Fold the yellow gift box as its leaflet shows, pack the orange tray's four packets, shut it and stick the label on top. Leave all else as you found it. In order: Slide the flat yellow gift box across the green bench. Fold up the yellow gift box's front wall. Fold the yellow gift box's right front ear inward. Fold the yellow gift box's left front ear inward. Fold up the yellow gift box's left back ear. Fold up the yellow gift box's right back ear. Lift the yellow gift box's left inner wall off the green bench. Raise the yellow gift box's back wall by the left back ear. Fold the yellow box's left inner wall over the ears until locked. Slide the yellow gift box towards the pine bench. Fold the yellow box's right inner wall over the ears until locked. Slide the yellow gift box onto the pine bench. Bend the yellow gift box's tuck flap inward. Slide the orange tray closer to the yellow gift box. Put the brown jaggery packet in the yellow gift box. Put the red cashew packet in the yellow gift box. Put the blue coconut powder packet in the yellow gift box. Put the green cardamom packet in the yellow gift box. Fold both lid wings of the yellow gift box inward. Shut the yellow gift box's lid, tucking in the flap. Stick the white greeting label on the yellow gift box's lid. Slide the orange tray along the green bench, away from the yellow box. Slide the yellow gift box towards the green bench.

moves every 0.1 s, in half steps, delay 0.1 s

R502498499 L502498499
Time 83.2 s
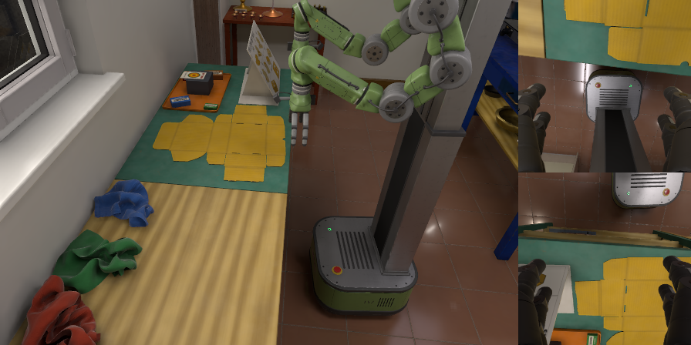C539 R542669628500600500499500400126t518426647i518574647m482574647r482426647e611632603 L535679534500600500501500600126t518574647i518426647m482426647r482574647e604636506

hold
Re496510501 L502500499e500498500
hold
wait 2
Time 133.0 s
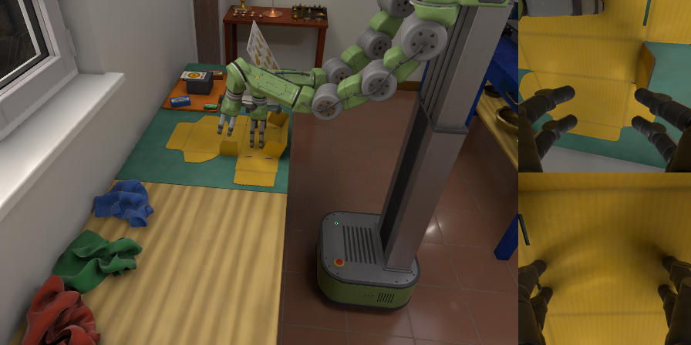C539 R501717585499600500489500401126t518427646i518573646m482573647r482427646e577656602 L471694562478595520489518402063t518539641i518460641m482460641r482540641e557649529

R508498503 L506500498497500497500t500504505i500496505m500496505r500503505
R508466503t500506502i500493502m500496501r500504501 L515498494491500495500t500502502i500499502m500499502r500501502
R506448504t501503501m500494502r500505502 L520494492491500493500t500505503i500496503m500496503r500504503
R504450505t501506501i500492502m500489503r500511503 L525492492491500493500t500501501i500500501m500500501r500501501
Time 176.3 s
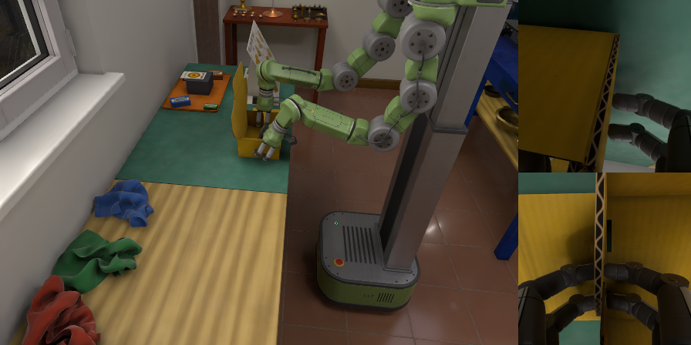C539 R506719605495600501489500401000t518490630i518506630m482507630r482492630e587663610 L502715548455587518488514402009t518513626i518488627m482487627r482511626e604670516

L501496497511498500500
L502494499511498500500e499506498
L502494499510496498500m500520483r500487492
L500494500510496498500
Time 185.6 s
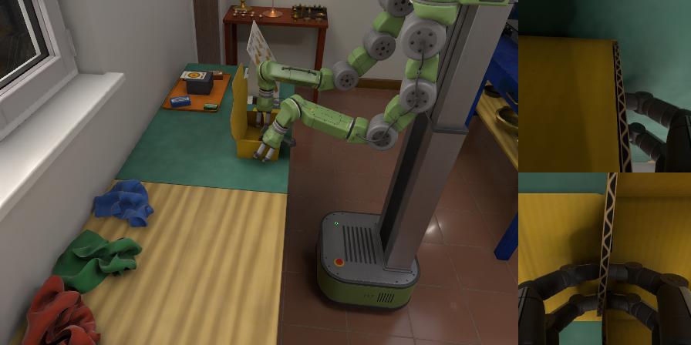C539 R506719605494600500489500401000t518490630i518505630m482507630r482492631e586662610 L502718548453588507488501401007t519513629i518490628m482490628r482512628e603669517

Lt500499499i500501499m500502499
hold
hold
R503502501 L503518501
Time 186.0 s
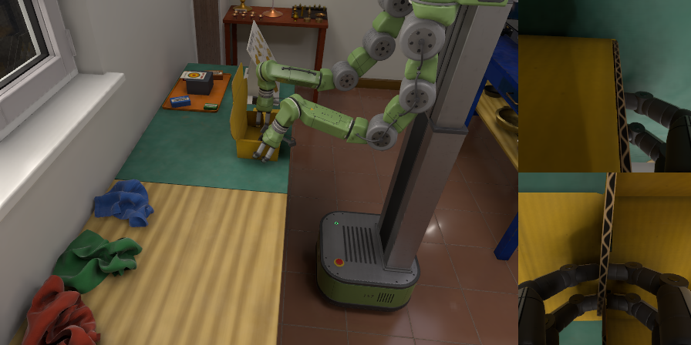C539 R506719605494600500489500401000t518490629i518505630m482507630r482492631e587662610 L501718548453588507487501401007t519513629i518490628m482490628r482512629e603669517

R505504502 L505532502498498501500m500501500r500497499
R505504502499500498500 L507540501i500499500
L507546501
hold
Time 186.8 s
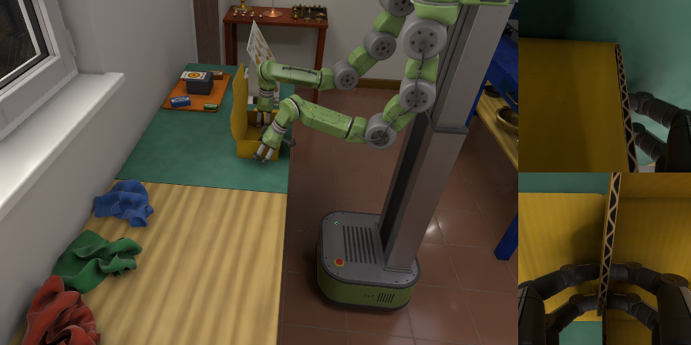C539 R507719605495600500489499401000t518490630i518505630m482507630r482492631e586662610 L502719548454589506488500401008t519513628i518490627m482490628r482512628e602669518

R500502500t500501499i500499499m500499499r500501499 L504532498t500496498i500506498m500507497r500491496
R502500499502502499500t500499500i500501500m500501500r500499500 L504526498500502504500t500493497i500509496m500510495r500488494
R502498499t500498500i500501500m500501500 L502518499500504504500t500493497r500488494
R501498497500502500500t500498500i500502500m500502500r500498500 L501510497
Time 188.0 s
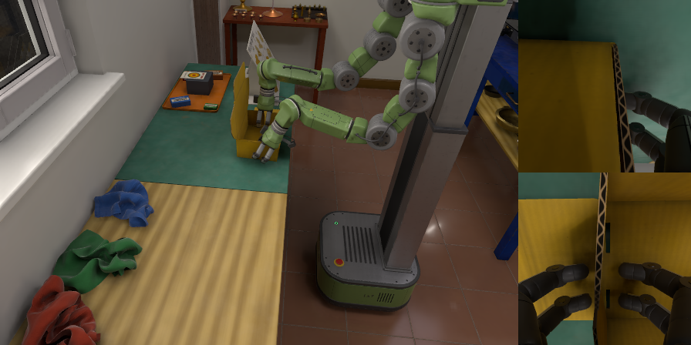C539 R508717605495600500486500401027t518478630i518521631m482522630r482478631e587662610 L501719548453588507485500401005t519512629i518491628m482491628r482512629e603669517

R508448503493500503500t500490500i500511500m500510500r500490500
R510426504491500504500t500493500
R511416506488500503500
R510420503487500501500 L501500493
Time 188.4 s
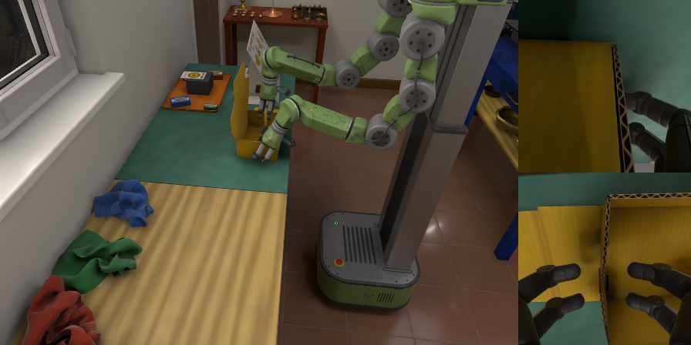C539 R509704605492600495485494401046t518469631i518531631m482531631r482469631e589661611 L501719548454588507485500401005t519512629i518491628m482491628r482512629e603669517

R502450488488498496500 L499500472
R493482473489494494500 L496500448501500502500
R489500468490492491500 L495500435
R491510471491492493500 L495500435501498502500
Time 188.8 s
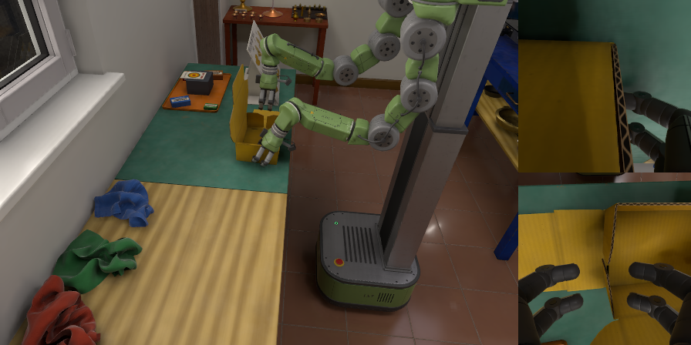C539 R509696602495599486487485402048t518468631i518532631m482532631r482468631e587657612 L501718540453588507486500401005t519512629i518491628m482491628r482512629e604669516

R492524486494496496500 L495500435
R496538502 L496500437
R499544507 L498500436
R499544507 L496500437501498502500
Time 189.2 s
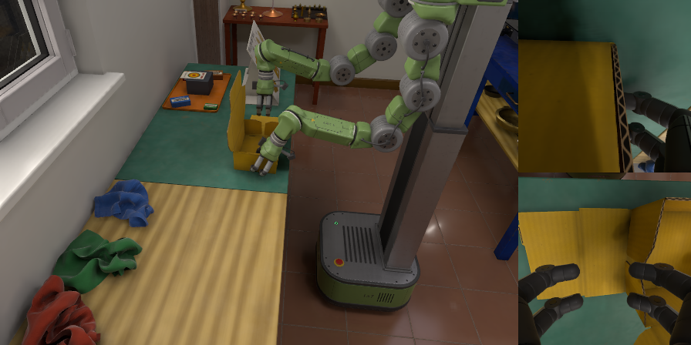C539 R507702600499598482489482402048t518468631i518532631m482532631r482468631e583657612 L499718527453588507487501401005t519512629i518491628m482491628r482512629e605669515

R500526504 L495500435
L495500435499498503500
L496500437
L497502441
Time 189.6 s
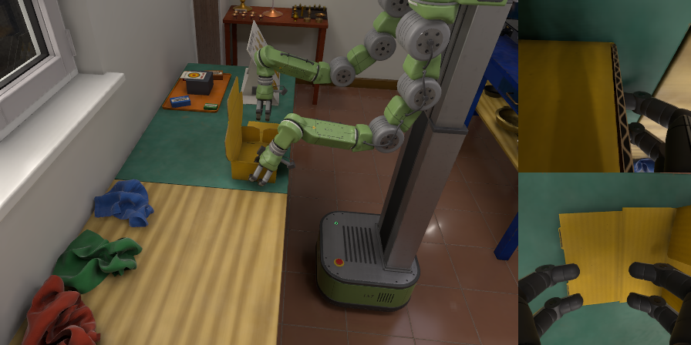C539 R507707601498598482490482402048t518468631i518532631m482532631r482468631e584658612 L498718513453588506489500401005t519512629i518491628m482491628r482512629e605669514

L499508461501500502500
L500514485
L501520497t500496497r500487493
L502526499
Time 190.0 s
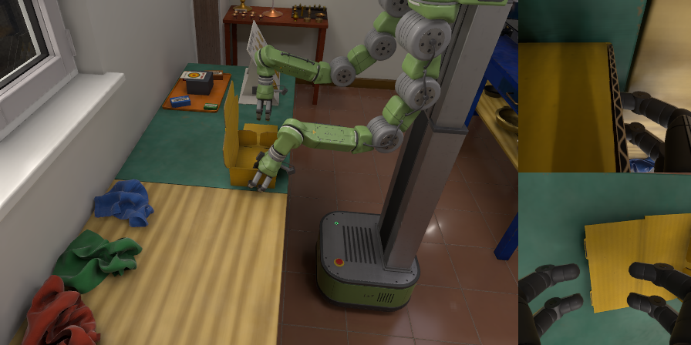C539 R507707601498598482490482402048t518468631i518532631m482532631r482468631e584658612 L498719507453588505490500401005t519511629i518490628m482491628r482512629e603669513

hold
hold
hold
L503526497502502504500
R498500496
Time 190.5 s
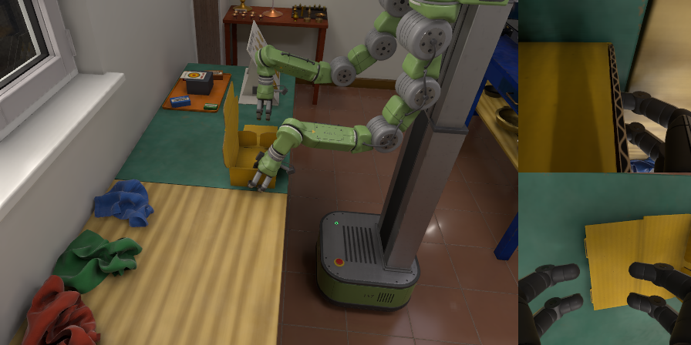C539 R507707601498598482490482402048t518468631i518532631m482532631r482468631e584658612 L498719507454589504490500400005t519511628i518490628m482491628r482512629e602669513

R495500493
hold
hold
R498504494
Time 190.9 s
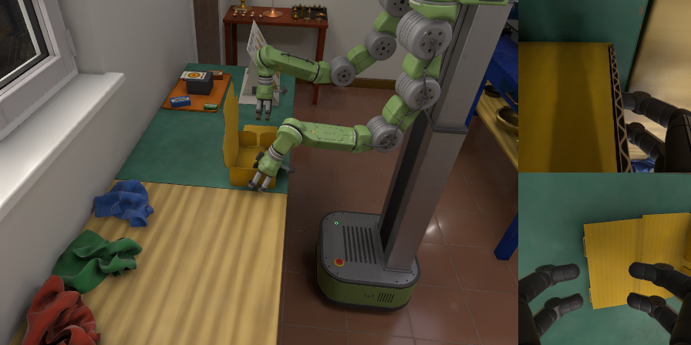C539 R507707600498598482490482402048t518468631i518532631m482532631r482468631e584658612 L498719507454589504491500400005t519511628i518490628m482490628r482512629e602669513

R494524496
R489546500502498499500
R486556502502496499500
R487552499500496500500
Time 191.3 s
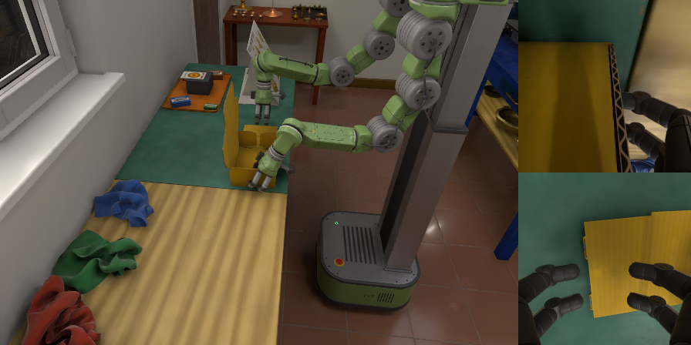C539 R506714601499598483490483402048t518468631i518532631m482532631r482468631e583659612 L498719507454589504491500400005t519511628i518490628m482491628r482512629e602669513

R492536497
R497520493
R498508486
R499504477
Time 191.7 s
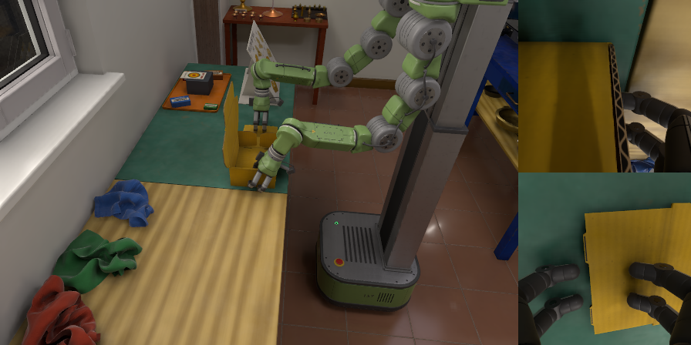C539 R504720601499598482492482402048t518468630i518532631m482532631r482468630e581659612 L498719507454589504491500400005t519511628i518490628m482491628r482512629e602669513

R498504473
R498500473
R499484477
R498468479
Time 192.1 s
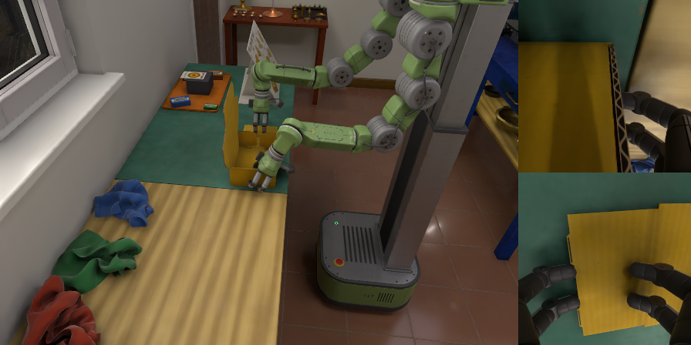C539 R504720597499599483492483402051t518465631i518532631m482532631r482465631e581659610 L498719507454589504491499400005t519511628i518490628m482491628r482512629e602669513

R496458476 Li500509495
R498458473t500506499r500506499
R498460468t500507498r500507499
R496464465t500507498r500508499
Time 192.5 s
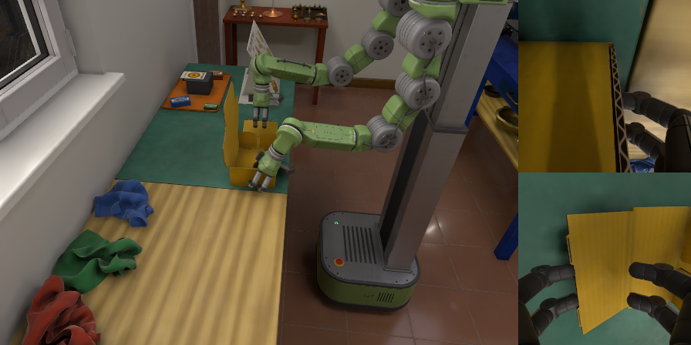C539 R504711594499599483492483402051t518465631i518532631m482532631r482464631e581658610 L498719507454589503491499400005t519511628i518490628m482491628r482512629e602669513

R498468462t500506499
R497474467t500505499r500505499 Lr500488493
R498488496t500503500r500501500
R501506530t500501500
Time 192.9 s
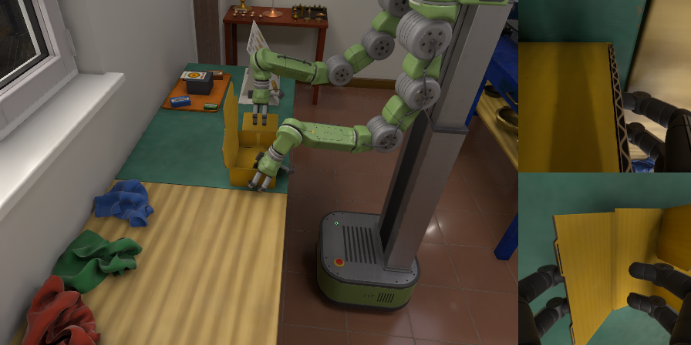C539 R503705588499598483492482402045t518471630i518532631m482532631r482471630e579656607 L497719506454589504491500400005t519511628i518489627m482490628r482512629e602669513

R504516546r500498500
R504520546t500499501r500498500
R503530533t500498501r500498500
R500542517t500498501
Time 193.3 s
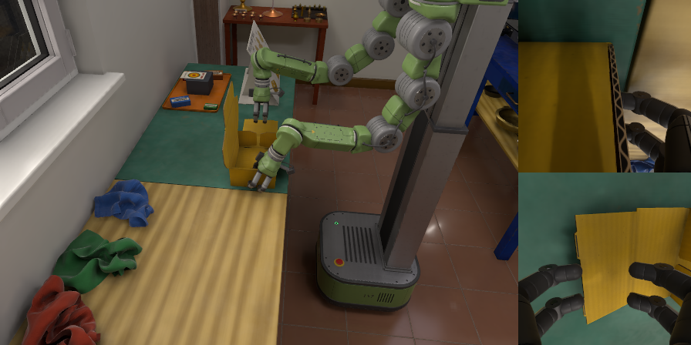C539 R504709598499598482492482402045t518471630i518532631m482532631r482469630e581657610 L497719506454589504491500400005t519511628i518490627m482490628r482512629e602669513

R499550509t500498500
R500550504
R500530500
R499510498
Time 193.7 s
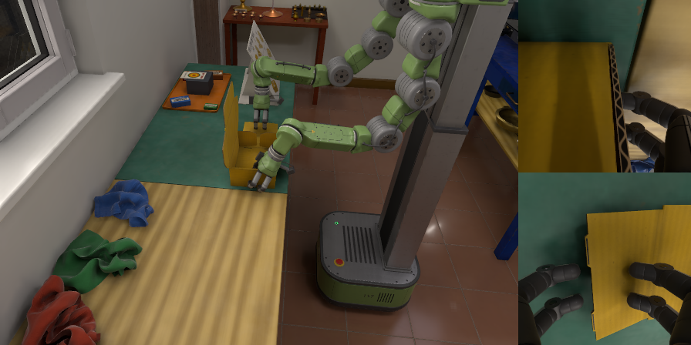C539 R504719600499598482492482402047t518469631i518532631m482532630r482468630e581659612 L497719506454589504491500400005t519511628i518490627m482490628r482512629e602669513

hold
hold
R499504492
R498508486
R498506473
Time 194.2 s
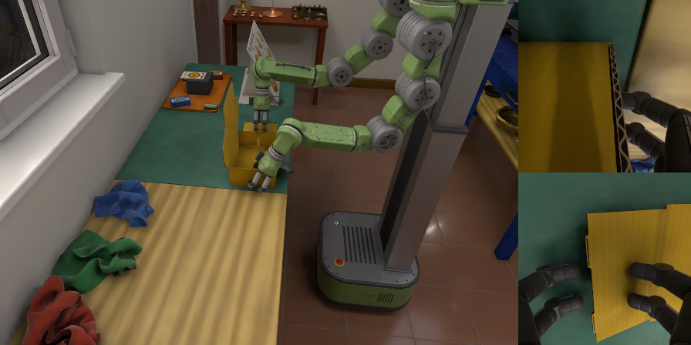C539 R504719600499598482492482402048t518468631i518532631m482532630r482468630e582659612 L497719506454589504491499400005t519511628i518490627m482490628r482512629e602669513

R496498463
R497482467
R497468476t500502500i500498500m500498500r500502500
R496458480i500496499m500497499r500503499e495498493
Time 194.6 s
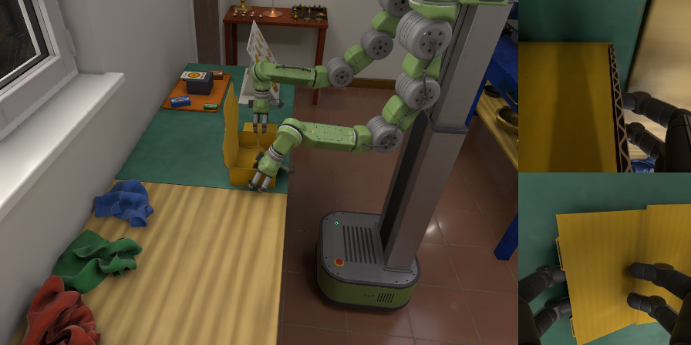C539 R504718594499598483492482402048t518468631i518532631m482532630r482468630e581658610 L497719506454589504491499400005t519511628i518490627m482490628r482512629e602669513

R498454479t500505499i500492498m500492498r500508498e495496493
R497448476t500508497i500486496m500486496r500514496e494490491
R496446474i500489496m500489496e490486491
R495450467t500505498i500492497m500492497
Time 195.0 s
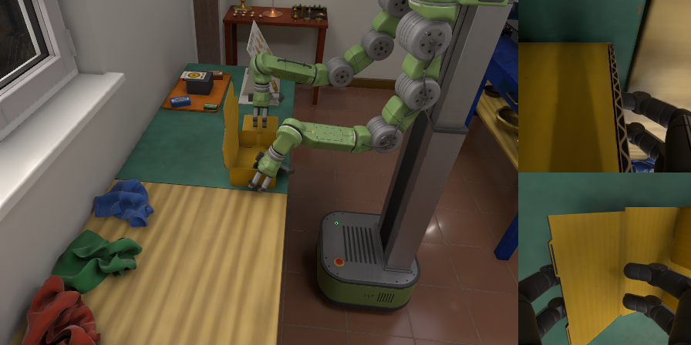C539 R504708590499598482492482402035t518473630i518524629m482524629r482474629e580657608 L497719506454589504491500400005t519511628i518490627m482490628r482512629e602669513

R495454461t500504500i500496500m500496500r500506499
R495458457t500504500i500496500m500496500r500506499
R496460454t500502500i500499501m500499501r500503500
R496464452t500501500i500499500m500499500r500503499
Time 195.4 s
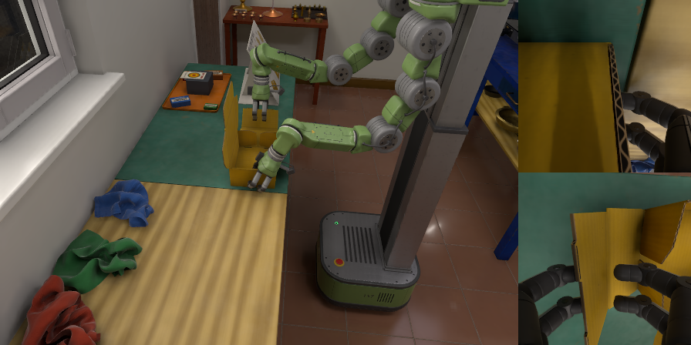C539 R503698583499598482492482402020t518480628i518516627m482516627r482482627e577654605 L497719506454589504491500400005t519511628i518490627m482490628r482512629e602669513

R494468448t500500502i500504504m500504504r500496503
R493474447i500501503m500501503r500500502
R494478444t500502500i500499501m500499501r500502501
R496486441t500501500i500499500m500499500r500502500
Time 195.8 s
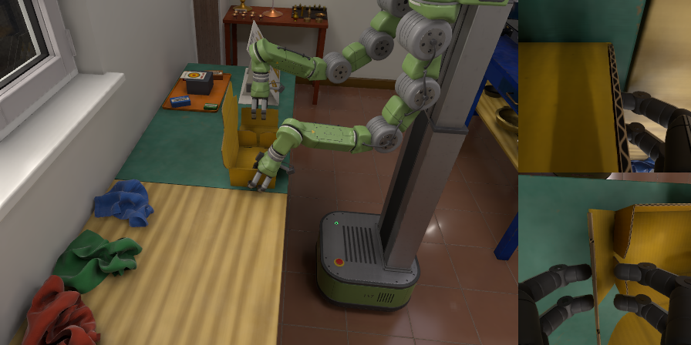C539 R502691573499598482492482402021t518480630i518517629m482517629r482481629e575650601 L497719506454589504491500400005t519511628i518489627m482490628r482512629e602669513

R494490442t500499501i500503501m500503501r500499501
R494496444t500497501i500506501m500506501r500496501
R496498454498500501500t500497501i500505501m500505501r500496501
R503500507489500505500
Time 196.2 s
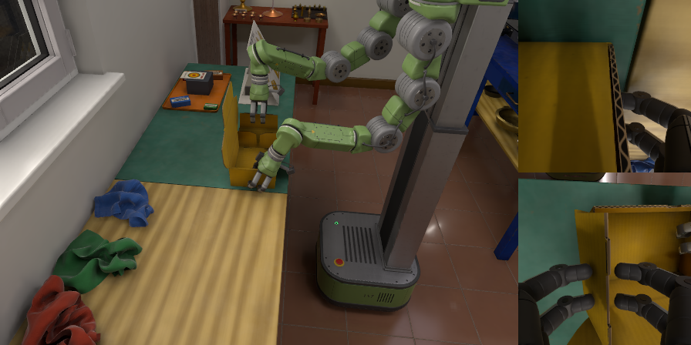C539 R501688561499598482492482402023t518480630i518519630m482519630r482480630e572646595 L497719506454589504491500400005t519511628i518490627m482490628r482512629e602669513

R512500562477502507500
R515500591473502509500
R515502595471502509500
R512506592471502509500
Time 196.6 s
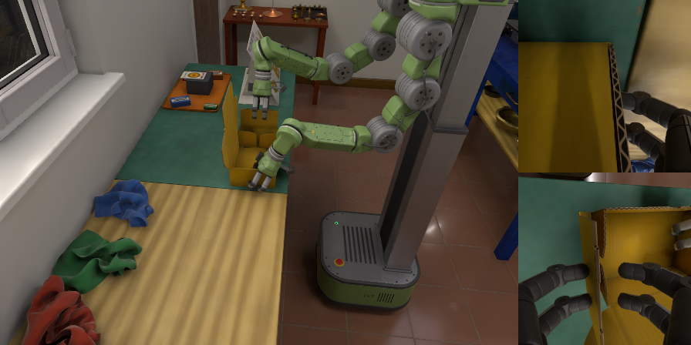C539 R503688570494595470492469405028t518478631i518521630m482521630r482478631e578652603 L497719506454589504491500400005t519511628i518490627m482490628r482512629e602669513

R509510591471504508500e535532555 Le513502501
R507510592468504507500
R506512584471502508500
R503508550483502505500
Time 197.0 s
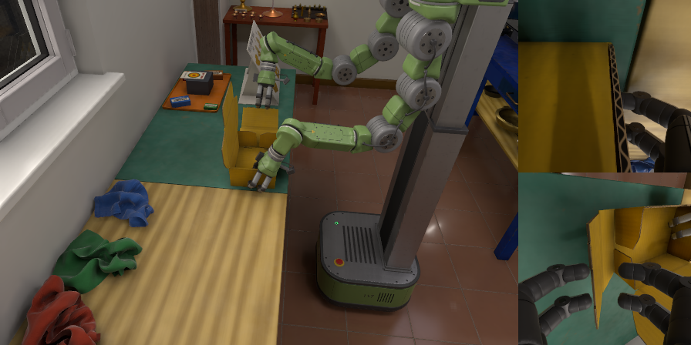C539 R505689590487585449493448415027t518478631i518521630m482521630r482478631e586658615 L497719506454589504491500400005t519511628i518490627m482490628r482512629e602669513

R500502515
hold
hold
hold
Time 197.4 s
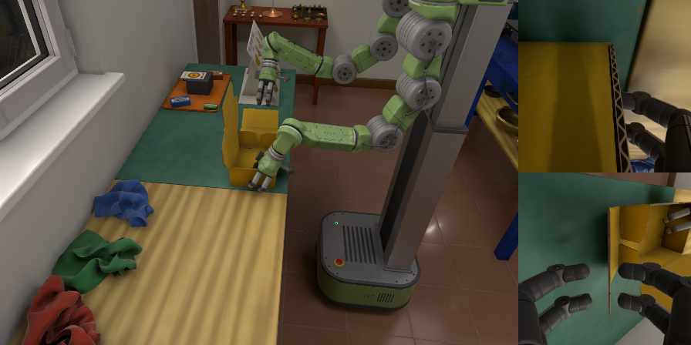C539 R506690597485580442493441420027t518478631i518521630m482521630r482478631e588659619 L497719506454589504491500400005t519511628i518490627m482490628r482512629e602669513

R500534517493502503500
R501564534484502504500
R502576525484502504500
R499570503491502504500t500498500i500502500m500502500r500498500
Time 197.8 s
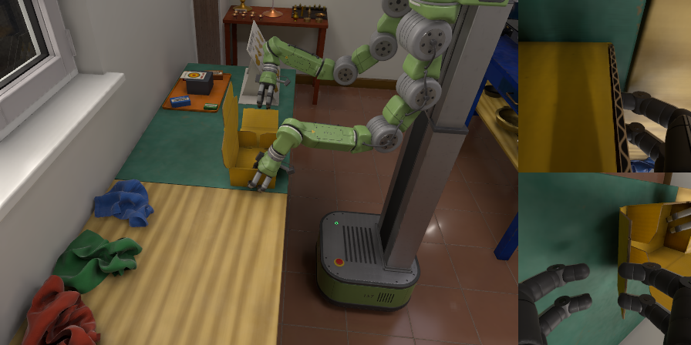C539 R506696601483576438494436423027t518478631i518521630m482521630r482478631e590661621 L497719506454589504491500400005t519511628i518490627m482490628r482512629e602669513

R497552477t500496500i500505500m500505500r500496500
R495526457501502502500t500498500i500502500m500502500r500498500
R495504446t500495500i500506500m500506500r500495500
R496490443501502502500i500504500
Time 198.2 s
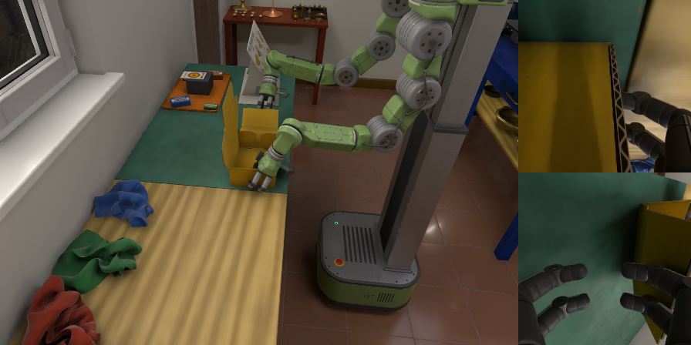C539 R505707598481573434494433426033t518475631i518525630m482525630r482475631e592663620 L497719506454589504491499400005t519511628i518490627m482490628r482512629e602669513

R495480446502504504500
R496478448502504504500t500499500m500501500r500499500
R496476448500504504500t500495501i500507502m500505502r500494502
R496478448t500495502i500508503
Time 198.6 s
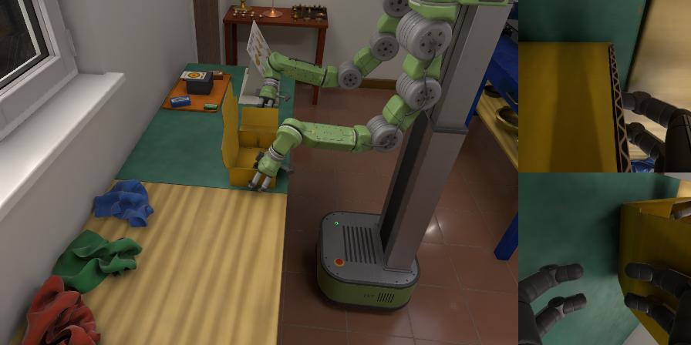C539 R505704586478573436494433426040t518471631i518528630m482529630r482472631e594664616 L497719506454589504491500400005t519511628i518490627m482490628r482512629e602669513

R495478446501502502500i500508503m500505502
R495480446t500497503i500508505m500504504r500496504
R495482446503502503500t500497503
R495486446510504503500i500505503
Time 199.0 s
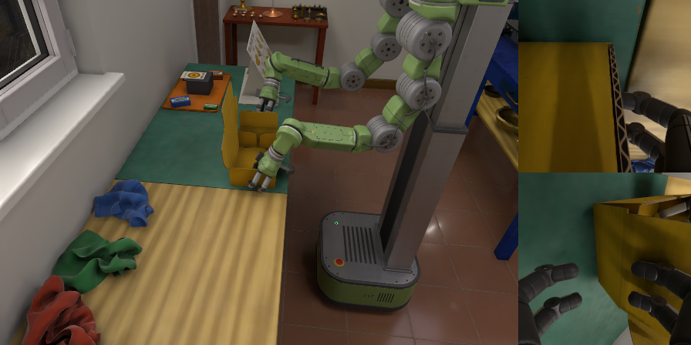C539 R504699575476573436494433426054t518466633i518536634m482534633r482466633e595664613 L497719506454589504491500400005t519511628i518490627m482490628r482512629e602669513

R494490444520504502500t500499501
R494498444529502503500i500502501
R494510448529502503500i500503502
R495524457527504502500t500502498i500499498m500498497r500503497
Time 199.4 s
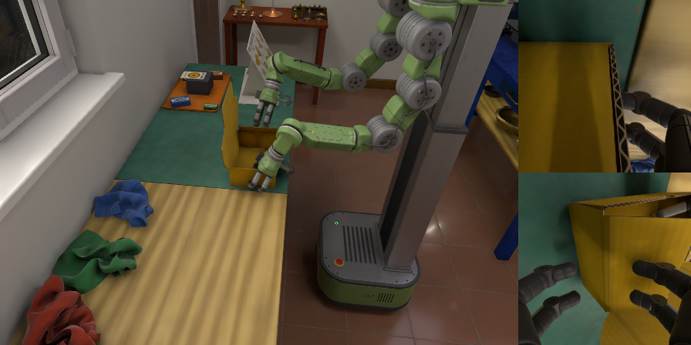C539 R503697565473580447494444418056t518464636i518536636m482536636r482464636e594663608 L497719506454589504491500400005t519511628i518490627m482490628r482512629e602669513

R498536468525504503500t500503499i500496499m500497499r500503499
R498544479523504504500t500504499i500493499m500495499r500505499
R497542488526502505500i500495500m500496500r500504500
R498534494530502505500i500497500r500502500
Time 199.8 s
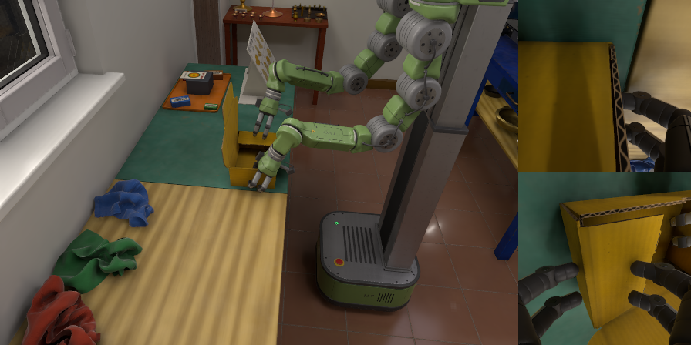C539 R502703559470588463492459409050t518467634i518533634m482533634r482467635e593663603 L497719506454589503491499400005t519511628i518490627m482490628r482512629e602669513

R497526497529504508500r500502500
R497522499525504509500t500501499i500498499m500499499r500501499
R499520503522502511500m500499499
R502520504521502509500i500498499r500501499
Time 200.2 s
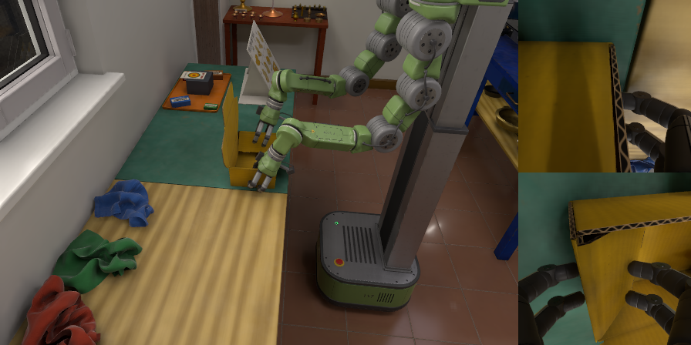C539 R502709559465592482492477403047t518469634i518531634m482530634r482470634e594663600 L497719506454589503491499400005t519511628i518490627m482490628r482512629e602669513

R502518504518502508500t500501499i500498499m500499499r500501499
R499514503516502507500t500501499m500499499r500501499
R498510501t500501499i500498499m500499499r500501499
Rt500501499i500498499m500499499r500501499
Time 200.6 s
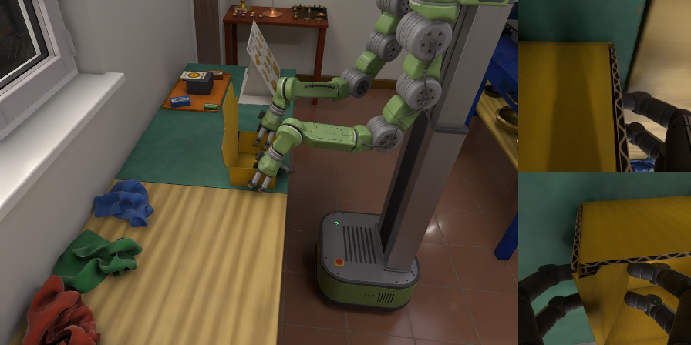C539 R502712560459591494492490401045t518470632i518530633m482529633r482471633e595664598 L497719506454589503491499400005t519511628i518490627m482490628r482512629e602669513

Rt500501498i500497497m500499497r500501497
Rt500505498i500493497m500495497r500505497 L499502498500500500500
Rr500504497
hold
